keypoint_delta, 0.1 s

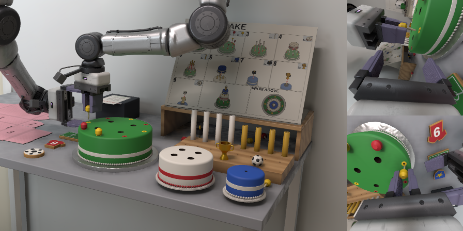R -218 336 1285, 0 100 0, -79 0 61, 17. L -261 354 1350, 92 0 -39, 0 100 0, 94. Base. Camera 465, 1 26 96, 100 -4 0

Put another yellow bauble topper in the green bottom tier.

R498502502500499499507501494 L500500500 B500500500
